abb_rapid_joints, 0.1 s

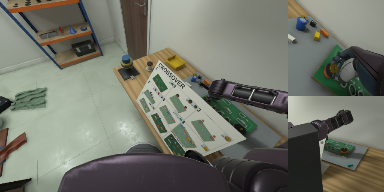R joints 96 75 -125 116 41 -76 116, 424 -393 64, 1 1 -100, 51 -86 0, 14, tips 3 27 102, 23 52 105, 4 55 105, -8 33 50, -17 33 45. Torso joints 660. Base. Camera 121 -3 568, 54 0 -84, 0 -100 0
MoveAbsJ [95.9,74.7,-124.8,115.7,40.6,-75.7,116.5], vmax, fine, tool0;
g_MoveTo 13.7;
Set_thumb [3.3,27.0,102.4];
Set_index [23.0,51.6,105.0];
Set_middle [3.6,55.0,105.3];
Set_ring [-8.0,33.3,50.1];
Set_little [-17.4,33.3,45.4];
Set_torso [660.3];
Set_base [0.0,0.0,0.0];

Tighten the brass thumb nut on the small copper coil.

MoveAbsJ [96.2,68.6,-126.7,112.0,47.6,-82.3,129.8], vmax, fine, tool0;
g_MoveTo 0.1;
Set_thumb [19.5,53.4,90.5];
Set_index [18.0,37.1,99.3];
Set_middle [3.9,37.5,96.8];
Set_ring [-8.0,33.8,48.5];
Set_little [-17.4,33.8,44.0];
Set_torso [665.9];
Set_base [-0.1,-0.1,0.0];
